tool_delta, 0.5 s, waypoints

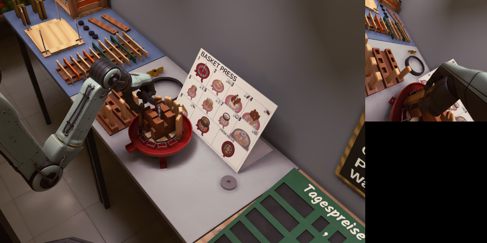R -139 926 982, 17 98 -4, 44 -4 90, 17, tips 19 31 148, 20 82 150, 8 52 88, -13 49 79. Base. Camera 1103, 0 72 70, 100 0 0

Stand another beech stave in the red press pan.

R482504394500500500499t500500500i500500500m500501501r500500501 B500500500
